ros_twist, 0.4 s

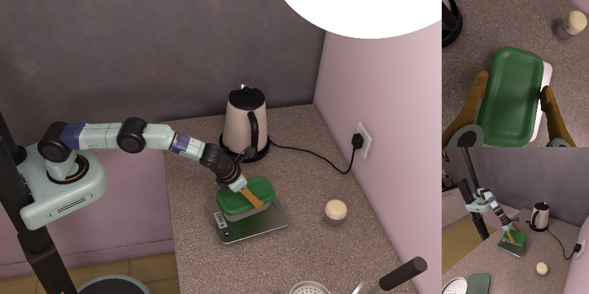R 477 -302 92, 51 -11 -86, -18 -98 2, 96. Camera -62 -942 1080, 41 59 -70, 82 -57 0

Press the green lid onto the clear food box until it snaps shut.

twist: {linear: {x: -0.001, y: 0.001, z: 0.013}, angular: {x: 0.00, y: -0.01, z: 0.00}}
gripper: {position: 0.083}
